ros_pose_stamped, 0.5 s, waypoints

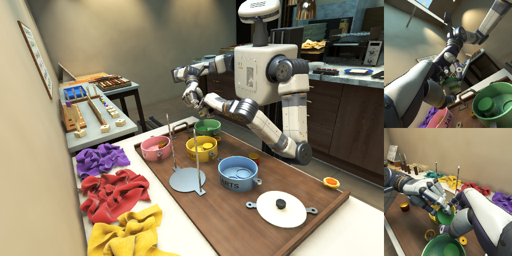R 430 89 173, -17 62 -77, 81 53 24, 29, tips 15 16 124, 15 76 125, 6 44 65, -10 42 58, -21 41 53. L 426 105 165, 34 -70 -64, -17 62 -77, 22, tips 14 -21 124, 15 -72 125, 6 -45 64, -10 -42 57, -21 -41 52. Base. Camera 768 867 488, -31 -85 -43, -92 38 -10
right_pose: {position: {x: 0.4300, y: 0.0887, z: 0.1734}, orientation: {x: -0.413, y: -0.844, z: -0.254, w: 0.227}}
right_gripper: {position: 0.0293}
right_thumb: {thumb_x: 0.0146, thumb_y: 0.0161, thumb_z: 0.1241}
right_index: {index_x: 0.0150, index_y: 0.0763, index_z: 0.1255}
right_middle: {middle_x: 0.0061, middle_y: 0.0445, middle_z: 0.0649}
right_ring: {ring_x: -0.0103, ring_y: 0.0415, ring_z: 0.0577}
right_little: {little_x: -0.0215, little_y: 0.0409, little_z: 0.0526}
left_pose: {position: {x: 0.4265, y: 0.1051, z: 0.1652}, orientation: {x: -0.148, y: 0.892, z: -0.410, w: 0.120}}
left_gripper: {position: 0.0223}
left_thumb: {thumb_x: 0.0143, thumb_y: -0.0210, thumb_z: 0.1241}
left_index: {index_x: 0.0149, index_y: -0.0719, index_z: 0.1255}
left_middle: {middle_x: 0.0064, middle_y: -0.0448, middle_z: 0.0641}
left_ring: {ring_x: -0.0097, ring_y: -0.0420, ring_z: 0.0575}
left_little: {little_x: -0.0215, little_y: -0.0410, little_z: 0.0523}
base: {forward: 0.0000, left: 0.0000, turn_left: 0.000}

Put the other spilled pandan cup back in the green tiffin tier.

right_pose: {position: {x: 0.4299, y: 0.0881, z: 0.1739}, orientation: {x: -0.411, y: -0.846, z: -0.258, w: 0.223}}
right_gripper: {position: 0.0139}
right_thumb: {thumb_x: 0.0150, thumb_y: 0.0231, thumb_z: 0.1234}
right_index: {index_x: 0.0153, index_y: 0.0683, index_z: 0.1247}
right_middle: {middle_x: 0.0061, middle_y: 0.0441, middle_z: 0.0648}
right_ring: {ring_x: -0.0106, ring_y: 0.0418, ring_z: 0.0573}
right_little: {little_x: -0.0206, little_y: 0.0401, little_z: 0.0534}
left_pose: {position: {x: 0.4227, y: 0.1120, z: 0.1722}, orientation: {x: -0.148, y: 0.892, z: -0.410, w: 0.120}}
left_gripper: {position: 0.0265}
left_thumb: {thumb_x: 0.0145, thumb_y: -0.0181, thumb_z: 0.1241}
left_index: {index_x: 0.0148, index_y: -0.0759, index_z: 0.1256}
left_middle: {middle_x: 0.0064, middle_y: -0.0440, middle_z: 0.0731}
left_ring: {ring_x: -0.0096, ring_y: -0.0413, ring_z: 0.0633}
left_little: {little_x: -0.0216, little_y: -0.0407, little_z: 0.0564}
base: {forward: 0.0001, left: -0.0006, turn_left: 0.000}
